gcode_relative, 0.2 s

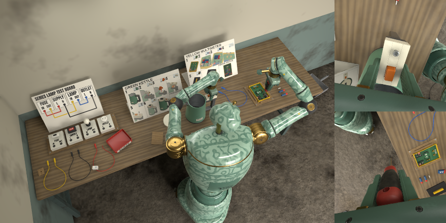R 351 -390 418, 0 0 -100, 100 -2 0, 32. L 485 -76 202, 0 0 -100, -98 -18 0, 38. Base. Camera -588 352 1862, 52 -6 -85, -17 -99 -3

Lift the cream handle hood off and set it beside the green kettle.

T1 G91 G1 X0.0 Y0.0 Z0.0 A0.0 B0.0 C0.0 S0.0
T2 G91 G1 X-0.6 Y-0.4 Z4.2 A0.0 B0.0 C0.0 S28.0
